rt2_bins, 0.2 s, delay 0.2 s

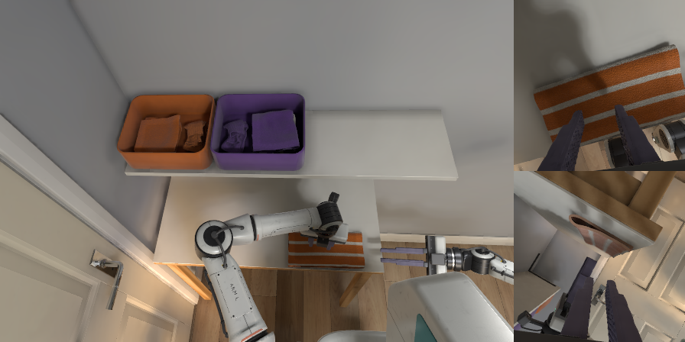R 404 -78 846, 8 98 -19, -93 1 -37, 18. L 440 115 827, 6 1 -100, -15 -99 -2, 45. Base. Camera 61 202 1923, 51 11 -86, 6 -99 -8

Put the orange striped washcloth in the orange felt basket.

0 128 128 128 128 128 128 219 128 124 115 128 129 135 165 128 128 128
